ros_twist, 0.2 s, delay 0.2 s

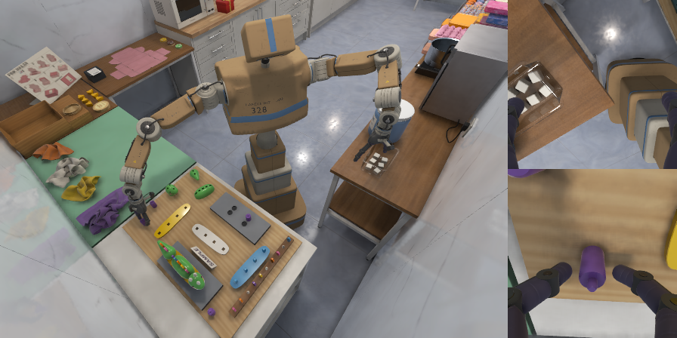R 302 -745 847, 14 -21 -97, 82 57 0, 38, tips 0 -27 146, 0 27 146. L 431 358 1042, 0 0 -100, 0 -100 0, 126, tips 0 75 146, 0 -74 147. Base. Camera 997 -312 1915, -60 13 -79, 29 96 -7

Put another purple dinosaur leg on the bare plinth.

right_twist: {linear: {x: 0.000, y: 0.000, z: 0.000}, angular: {x: 0.00, y: 0.00, z: 0.00}}
right_gripper: {position: 0.030}
right_thumb: {thumb_x: 0.000, thumb_y: 0.021, thumb_z: 0.000}
right_index: {index_x: 0.000, index_y: -0.019, index_z: 0.000}
left_twist: {linear: {x: 0.000, y: 0.000, z: 0.000}, angular: {x: 0.00, y: 0.00, z: 0.00}}
left_gripper: {position: 0.126}
left_thumb: {thumb_x: 0.000, thumb_y: 0.000, thumb_z: 0.000}
left_index: {index_x: 0.000, index_y: 0.000, index_z: 0.000}
cmd_vel: {linear: {x: 0.000, y: 0.000}, angular: {z: 0.00}}
